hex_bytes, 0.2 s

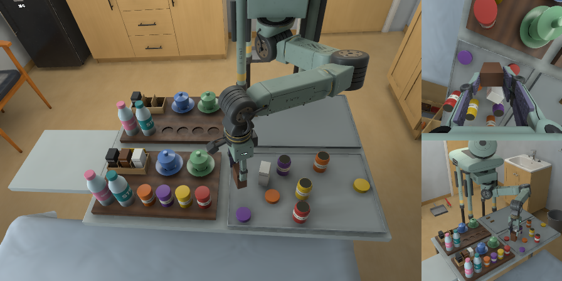R 17 673 467, 0 100 0, -26 0 96, 43. Base. Camera 804, -8 76 65, 100 10 0

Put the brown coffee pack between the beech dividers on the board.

8AB95E6E580280583FA79800800800
